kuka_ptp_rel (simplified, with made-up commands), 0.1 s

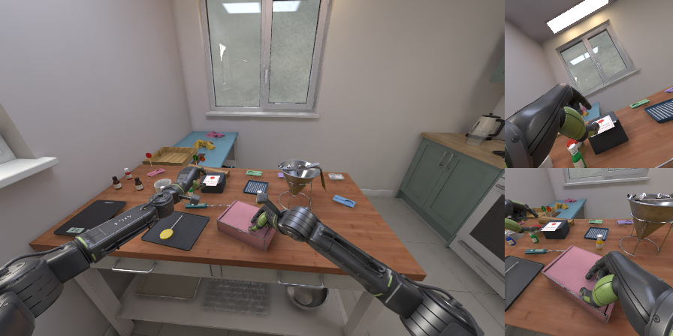R joints 54 22 -57 102 31 -66 87, 553 36 68, 10 63 -77, 99 -16 0, 9, tips 15 30 124, 16 64 124, 6 43 73, -10 40 65, -21 39 58. L joints 62 45 -66 75 -26 -15 106, 736 256 127, 76 -25 -60, -62 -1 -79, 18, tips 16 -24 124, 15 -70 125, 7 -43 74, -10 -40 66, -21 -39 60. Torso joints 319. Base. Camera 114 8 521, 88 6 -47, 7 -100 0

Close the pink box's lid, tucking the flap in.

R: GRIP(0.0)
R: SET_thumb({thumb_x 0.5, thumb_y -1.1, thumb_z 0.5})
R: SET_middle({middle_x 0.0, middle_y 0.0, middle_z -1.2})
R: SET_ring({ring_x 0.0, ring_y 0.0, ring_z -1.0})
L: GRIP(17.5)
